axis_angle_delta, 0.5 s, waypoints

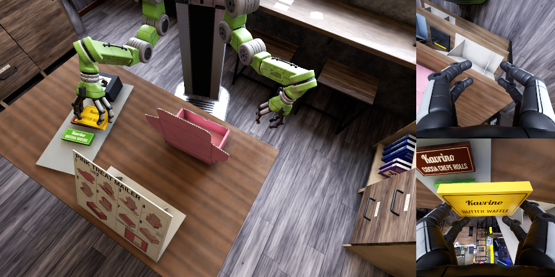R 630 -298 135, 58 -6 -81, 9 100 -1, 115, tips 18 -66 146, 18 64 145, -18 41 147, -18 -41 147. L 440 402 50, 14 -28 -95, 0 96 -28, 50, tips 19 33 147, 18 -33 147, -18 -33 147, -18 33 147. Base. Camera 1005 223 880, -45 -6 -89, -19 98 3

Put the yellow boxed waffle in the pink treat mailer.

right position: -11.0 8.7 0.0; rotation: 0.11 0.20 -0.97 4.2; gripper: 10.0; thumb: 0.0 0.7 0.2; index: -0.1 -1.0 0.2; middle: 0.0 0.8 0.0; ring: 0.0 -0.9 0.0
left rotation: -0.52 -0.82 0.26 0.1; gripper: 5.0; thumb: 0.0 0.0 0.0; index: 0.0 0.0 0.0; middle: 0.0 0.0 0.0; ring: 0.0 0.1 0.0
base: 0.0 0.0 0.0
